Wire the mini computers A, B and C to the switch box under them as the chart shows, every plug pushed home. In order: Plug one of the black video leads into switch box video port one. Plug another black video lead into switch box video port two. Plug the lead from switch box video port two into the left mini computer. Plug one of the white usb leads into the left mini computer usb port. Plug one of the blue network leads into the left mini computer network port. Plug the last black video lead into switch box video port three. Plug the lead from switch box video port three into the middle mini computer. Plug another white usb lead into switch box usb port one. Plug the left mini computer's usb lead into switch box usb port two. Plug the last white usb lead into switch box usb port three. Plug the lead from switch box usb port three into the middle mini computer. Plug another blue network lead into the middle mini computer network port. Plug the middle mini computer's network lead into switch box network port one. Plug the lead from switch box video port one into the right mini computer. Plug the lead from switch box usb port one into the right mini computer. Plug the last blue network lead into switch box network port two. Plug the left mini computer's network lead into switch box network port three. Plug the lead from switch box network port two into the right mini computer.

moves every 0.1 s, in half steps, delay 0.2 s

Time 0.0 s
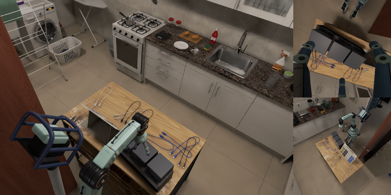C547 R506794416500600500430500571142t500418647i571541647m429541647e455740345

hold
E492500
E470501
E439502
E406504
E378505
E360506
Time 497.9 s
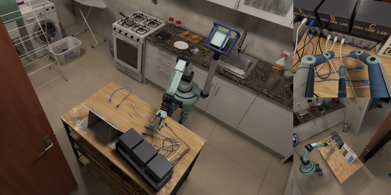C547 R544853494468573439443537574046t500469646i527515647m473516647e595751591

R472516550511534488500
R471516552512534490500
R471516552512532490500
R471516552511532491500
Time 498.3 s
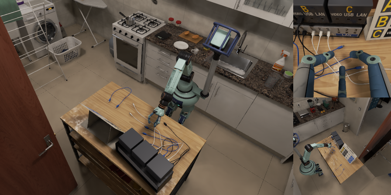C547 R537856506462580455467534588046t500469646i527515647m473516647e595750593

R472516550510534494500
R472518550510534494500
R474518549510534494500
R474518549512534495500
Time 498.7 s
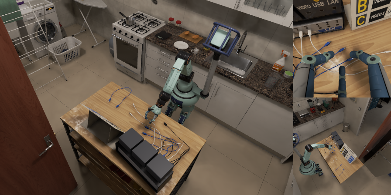C547 R531860518458586472492528596046t500469646i527515647m473516647e593751593

R472518548512534495500
R471518549512534495500
R472518550510534497500
R474518549510536499500
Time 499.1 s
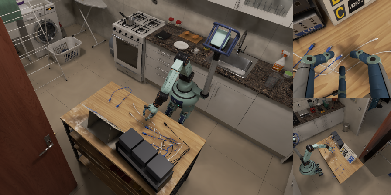C547 R525864529457589489518520596046t500469646i527515647m473516647e590753592

R472520548510536499500
R472520548513534500500
R472520548513534500500
R474520546511534501500
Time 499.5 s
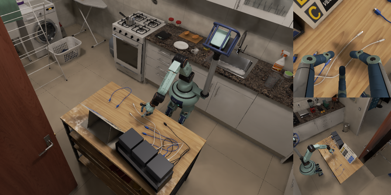C547 R520867539457590505540513591046t500469646i527515647m473516647e586756589

R474520546510534502500
R474522549511534504500
R474522549513534502500
R472522548513534502500
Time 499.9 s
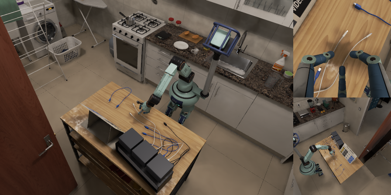C547 R513872551462589526564506576046t500469646i527515647m473516647e581760586

R472524548512534505500
R472526548512534505500
R472526548512532505500
R472528550514532507500
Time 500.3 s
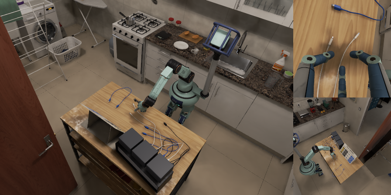C547 R508876561468585541580502560046t500469646i527515647m473516647e574767584

R472530550514530507500
R475532545510526505500
R480530535507518502500
R487528525506512500500
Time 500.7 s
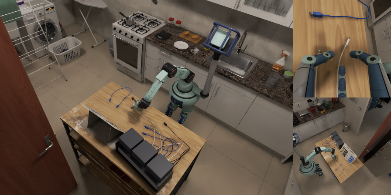C547 R502883573477579557593501536046t500469646i527515647m473516647e565776582

R492518512
hold
hold
hold
